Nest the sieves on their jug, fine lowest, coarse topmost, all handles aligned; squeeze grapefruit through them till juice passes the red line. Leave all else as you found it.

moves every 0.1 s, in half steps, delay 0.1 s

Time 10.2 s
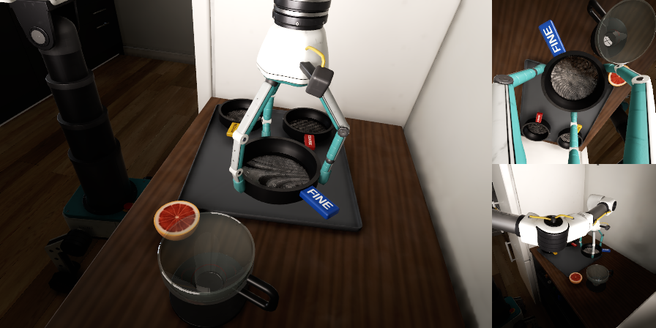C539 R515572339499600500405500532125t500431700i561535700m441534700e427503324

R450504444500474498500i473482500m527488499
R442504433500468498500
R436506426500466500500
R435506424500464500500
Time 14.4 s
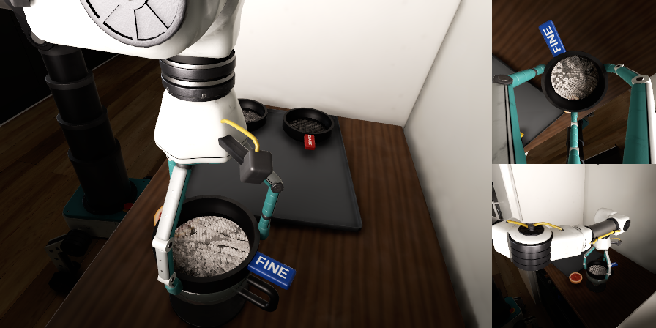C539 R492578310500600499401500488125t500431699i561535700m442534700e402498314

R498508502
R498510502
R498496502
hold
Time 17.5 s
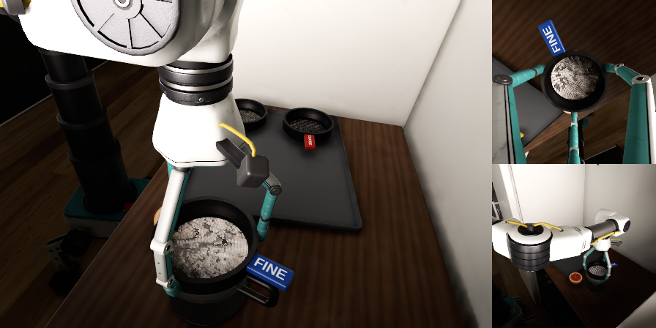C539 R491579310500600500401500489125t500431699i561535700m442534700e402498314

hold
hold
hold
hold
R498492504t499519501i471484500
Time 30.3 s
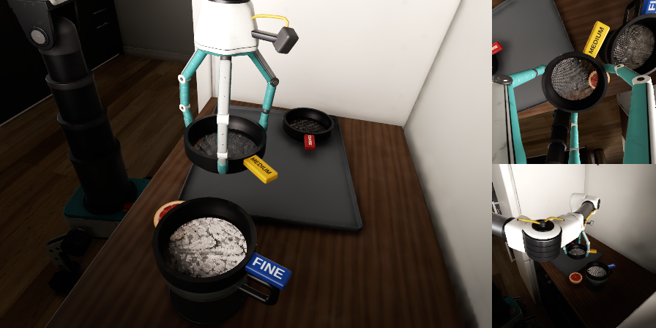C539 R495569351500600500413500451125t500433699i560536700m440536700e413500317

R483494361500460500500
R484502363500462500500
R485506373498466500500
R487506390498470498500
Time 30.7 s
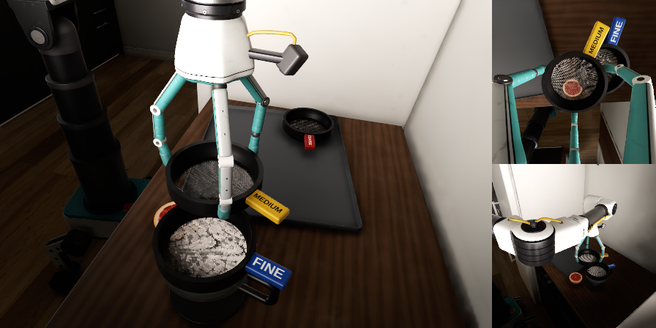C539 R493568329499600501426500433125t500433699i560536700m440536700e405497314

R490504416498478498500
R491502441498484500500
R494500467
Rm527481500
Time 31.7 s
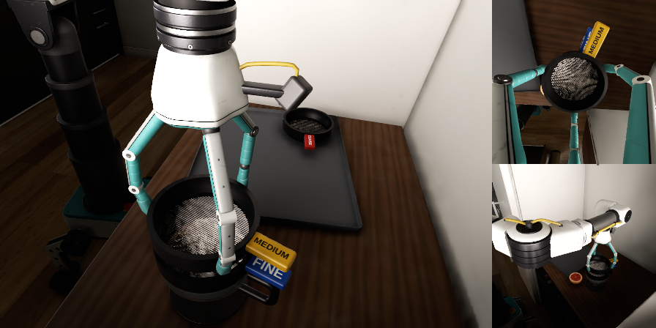C539 R491570311500600500437500422125t500433699i560536700m440535700e402496313

R498504504
R498508502
R500510502
R498510504
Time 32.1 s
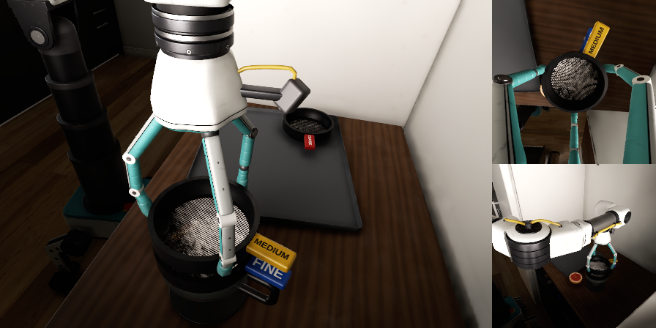C539 R491571311500600500438500421125t500433699i560536700m440535700e401496313

R498510504
R498510504
R498510502
R500510502
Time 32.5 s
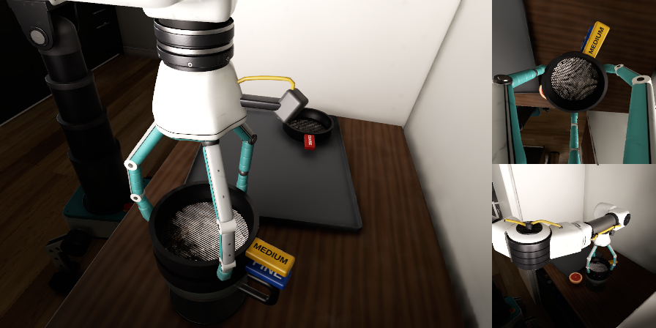C539 R491573311500600500438500421125t500433699i560536700m440535700e401496313

R498510502
R498510504
R498508504
hold
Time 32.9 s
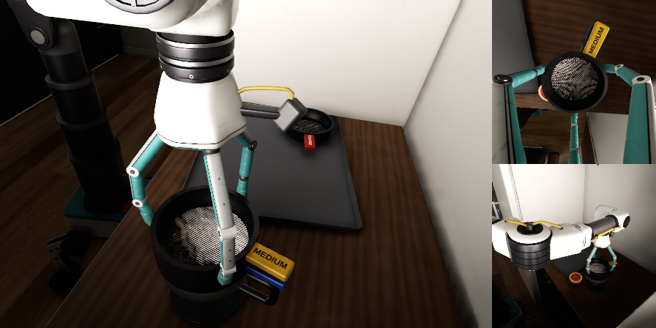C539 R491575311500600500438500421125t500433699i560536700m440535700e401497313

R498496502
hold
hold
hold
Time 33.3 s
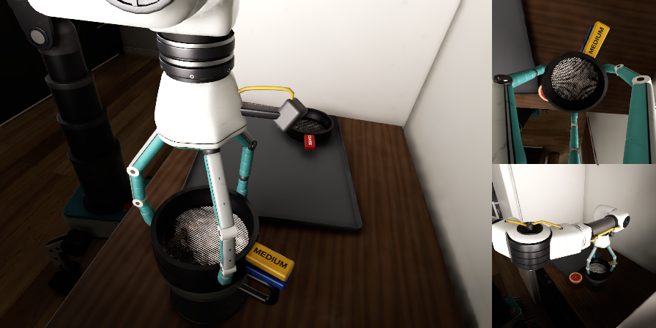C539 R491575311500600500438500421125t500433699i560536700m440535700e402497314

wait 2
Rt500513501i483489501m517489501
Rt500502500i497498500m503498500
Rt500499500i501500500m499500500
Rt500499500i501501500m499501500
Rt500499500i501501500m499501500
Rt500498500i502501500m498501500
Rt500491500i506503500m494503500
Rt500490500i507503500m493503500
Ri504502500m496502500
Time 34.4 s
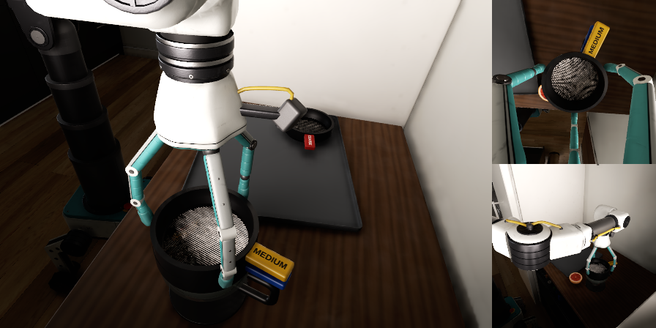C539 R491575311500600500438500421136t500427699i565538700m435538700e401497313

Rt500498500i501500500
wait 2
R498484504i501500500m499500500
R500468504
R501444510500498500500
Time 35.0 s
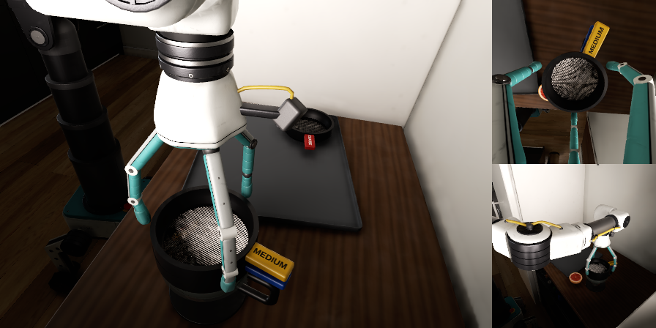C539 R491574311500600500438500421147t500420699i569540700m431540700e401497313

R508432521
R522446553500496500500
R540472585500496500500
R553498611500494500500
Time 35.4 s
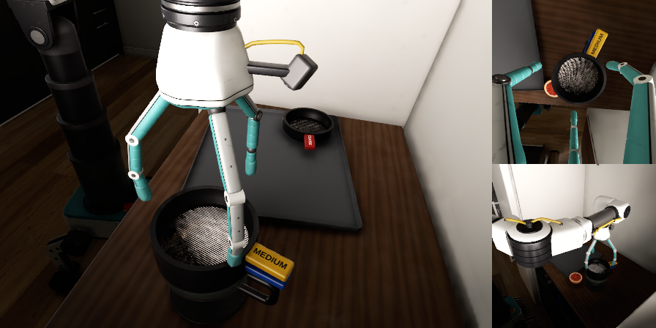C539 R493566315500600500439500421147t500420699i570540700m431540700e403496314

R560510624500494500500
R559516628500492500500
R559516630500492500500
R559516630500492500500
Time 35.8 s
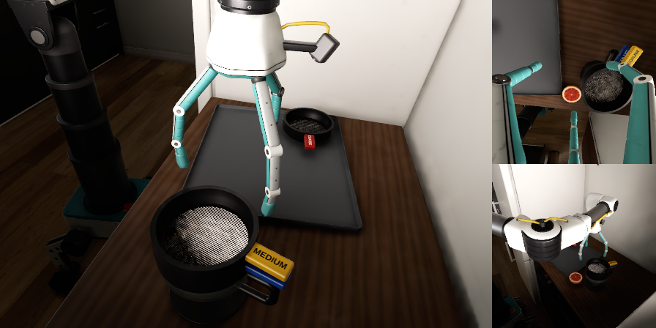C539 R501567331500600500442500419147t500420699i570540700m431540700e413500317

R559516630500494500500
R559518630500494500500
R559518630500494500500
R559518630500492500500
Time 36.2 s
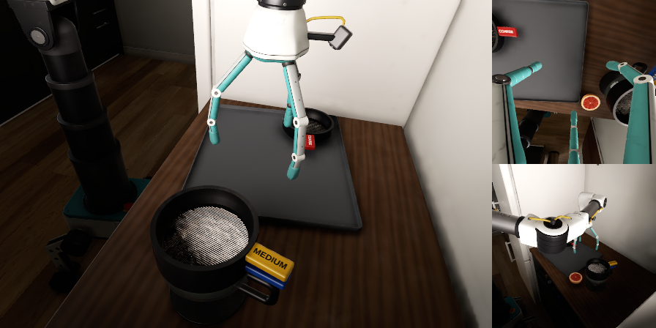C539 R512571354500600500445500416147t500420699i570540700m431540700e427504324

R561518630500492498500
R561518630500492498500
R561518630500494498500
R559518630500494500500
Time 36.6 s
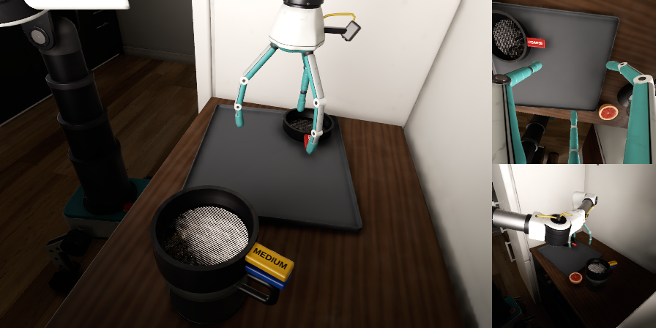C539 R522574374500600500449500414147t500420699i570540700m431540700e440508334

R559518630500494500500
R559516630500492498500
R559518630500492498500
R559518628500492498500
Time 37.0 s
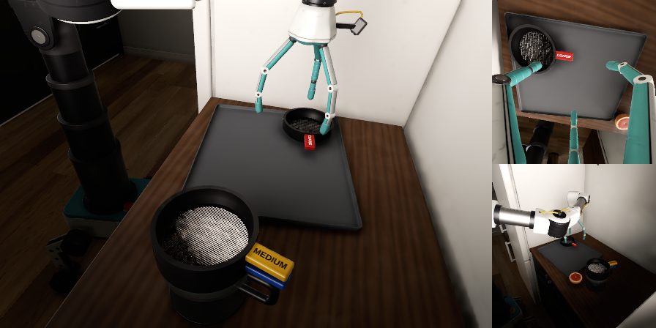C539 R531577392499600500451500413147t500420699i570540700m431540700e453510348

R559518628500494498500
R556522622500494498500
R547530608500494498500
R535546579
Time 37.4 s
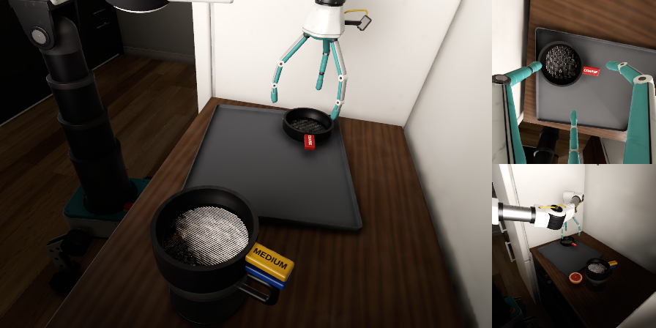C539 R542581414499600500455500411147t500420699i570540700m431540700e464511365

R520556549
R508560521
R501550506
R498534502
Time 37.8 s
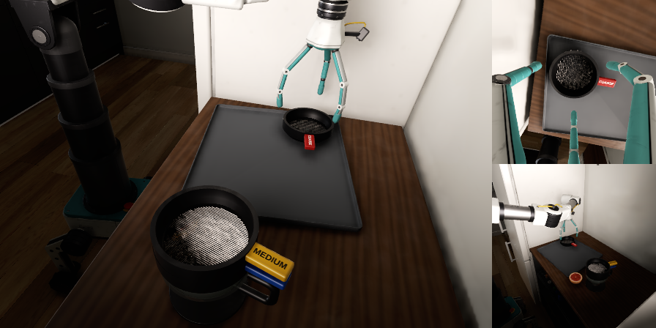C539 R546589422500600501456500410147t500420699i570540700m431540700e468513376

R498516502
hold
hold
hold
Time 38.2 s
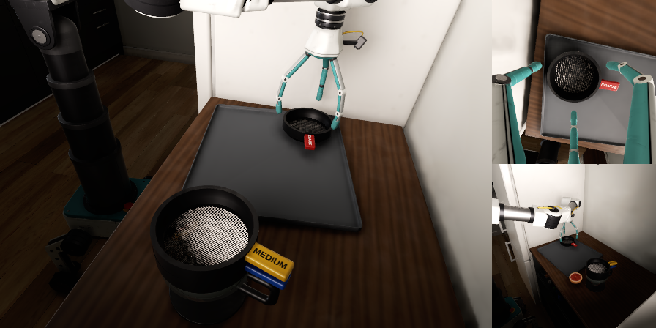C539 R546593422500600501456501410147t500420699i570540700m431540700e468515377

R498508502
R498518502
R498534502498500500500
R498542502
R496542502
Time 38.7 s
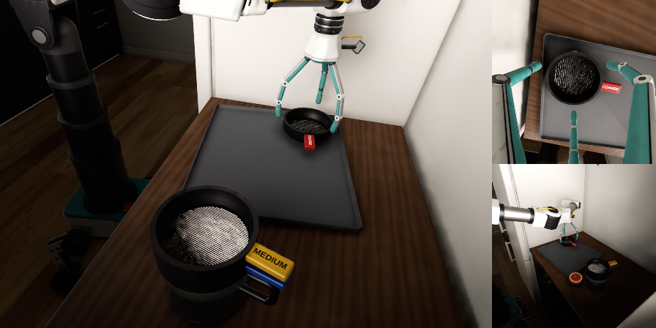C539 R546596422500600500456500410147t500420699i570540700m431540700e467516377

R498536502
R498522502
hold
hold
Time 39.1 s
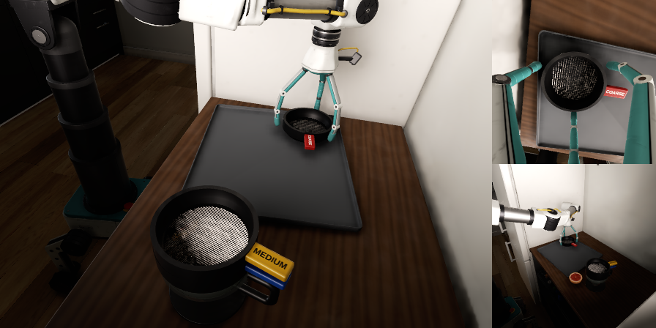C539 R546602421500600500456500410147t500420699i570540700m431540700e467518379

Rt500504500i498499500m502499500
Rt500509500i493496500m507496500
Rt500513500i490494500m510494500
Rt500506500i490494500m510494500
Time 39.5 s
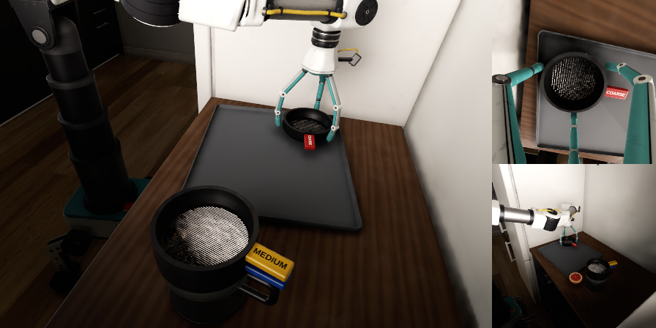C539 R546602421500600500456500410135t500427699i565537700m435537700e467519379

Rt500501500i496498500m504498500
Rt500507501i494497501m507496501
Rt500517501i483491501m517491501
Rt500525500i472484500m528484500
Rt500524500i470482500m530482500
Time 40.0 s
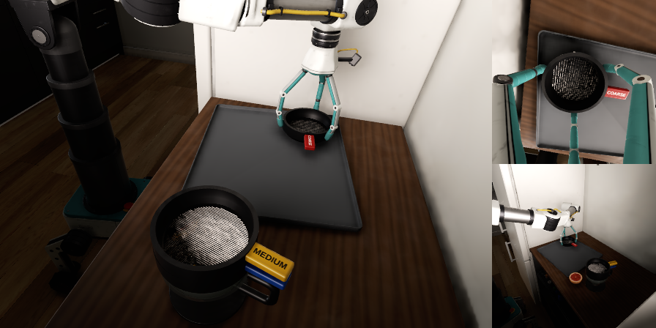C539 R546602421500600500456500410126t500433699i561535700m439536699e467519379

Rm530481500
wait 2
R498484502
R498468502
R496444498500498502500
R491424489500496502500
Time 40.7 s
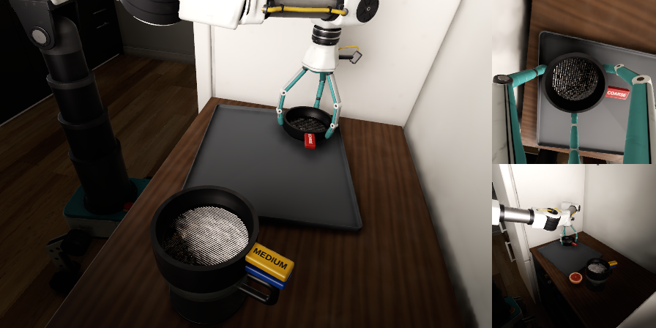C539 R546600421500600500456500410125t500433699i560535700m440536699e467518379

R478418463500488502500
R462422431500478500500
R447434403500470500500
R439442386500464500500i470483500m530480500
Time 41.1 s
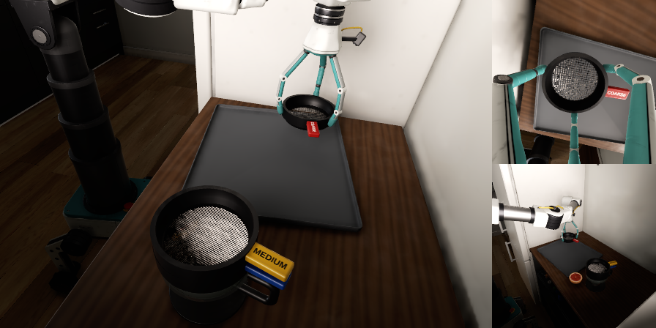C539 R542589415500600500463500407125t500433699i560535700m440536699e466514372

R436448379500462502500
R436450377500460502500
R436450377500460502500
R434450377500460502500
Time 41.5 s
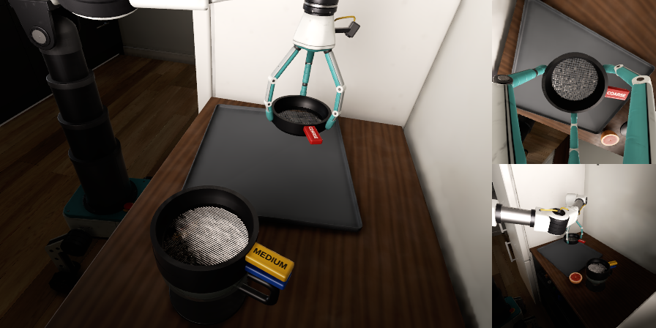C539 R533581396500600500483500401125t500433699i560535700m439535699e457510353

R434450377500460502500
R434452377500460500500
R434452377500460500500
R434452377500462500500
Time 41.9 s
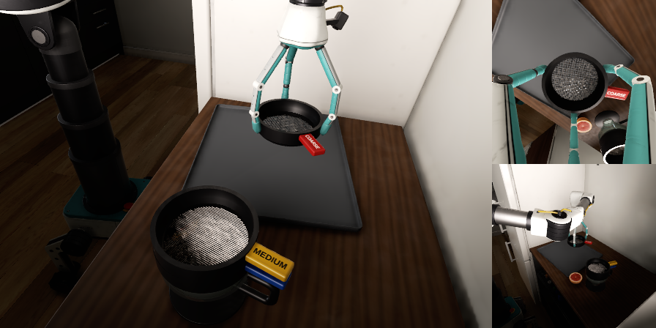C539 R523573376500600500505500400125t500433699i560535700m439535699e445506338

R434450377498462502500
R434450377498462502500
R434454377498460502500m531482500
R434458375500460500500
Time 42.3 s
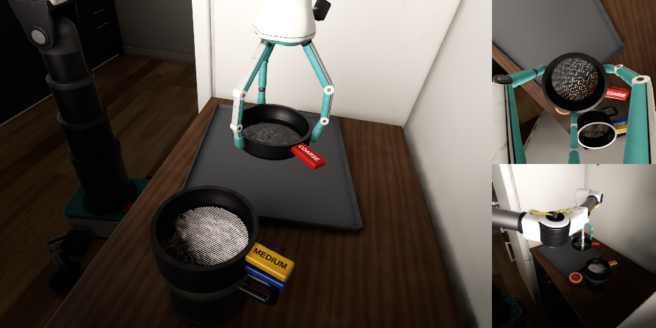C539 R513566356500600499526499403125t500433699i560535700m439535699e431501326

R435468373500462500500
R433478371500464500500
R433490371500466502500
R433500373500468502500
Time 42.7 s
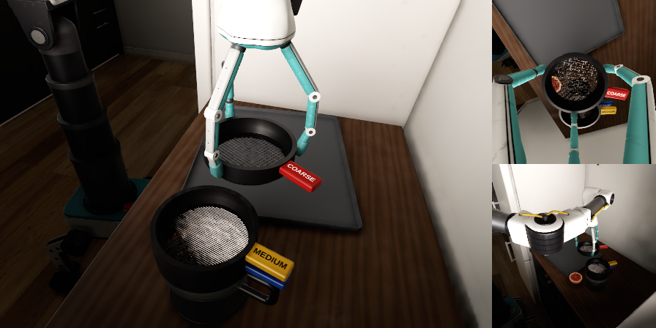C539 R503562336500600500545500411125t500433699i560535700m439536699e417497318

R438506382500470502500
R444506397498474500500
R457504420498480500500
R468502446498486500500
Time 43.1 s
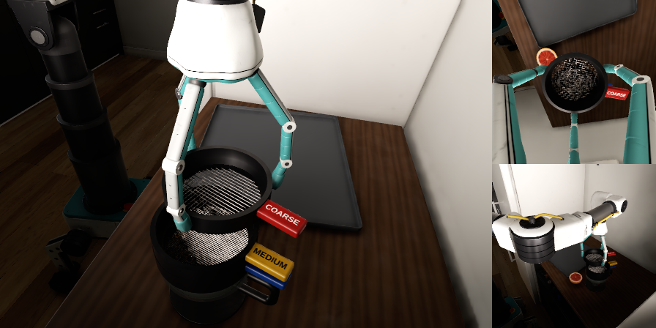C539 R493563317500600500559500419125t500433699i560535700m439536699e405494314

R482500470
R490498487500496500500
hold
hold
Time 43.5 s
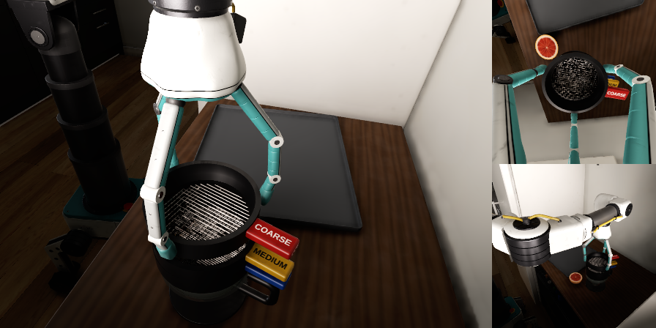C539 R490564312500600500563500422125t500433699i560535700m439536699e401493313

R498496504
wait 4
R500496504
hold
hold
R498496504
hold
hold
R498498504
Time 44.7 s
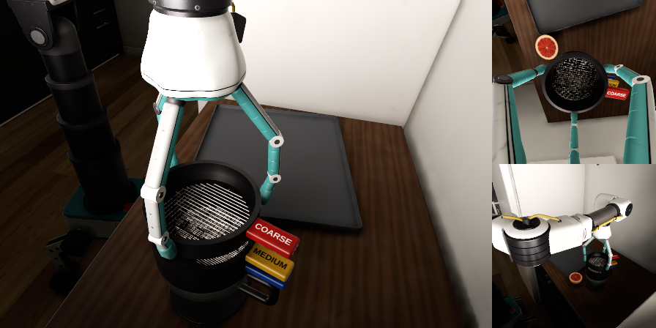C539 R490563312500600500563500422125t500433699i560535700m439536699e401493313

R500500504
R500504504
R500508502
R498510502
R498510502
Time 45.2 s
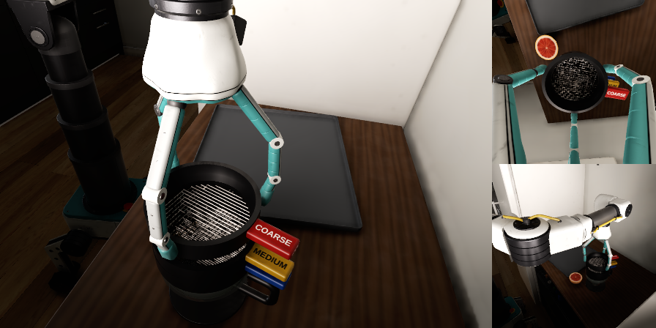C539 R491564312500600500563500422125t500433699i560535700m439536699e401493313

R498510504
R498510504
R498510504
R498510504
